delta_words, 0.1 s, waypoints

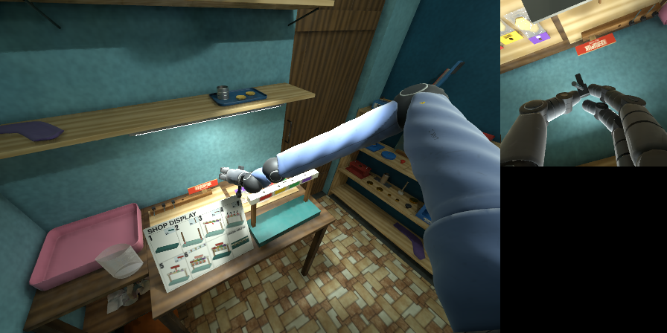R -105 584 702, -43 46 77, -89 -35 -29, 6, tips 0 -16 175, 15 16 178, -15 8 175. Base. Head -11 37. Camera 910, 0 61 79, 100 0 0

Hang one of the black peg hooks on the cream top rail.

R right 61 up 7 near 18 tipnear 4 tipright 2 close 6t500506497i500491497m500500500 B500500500 E501500
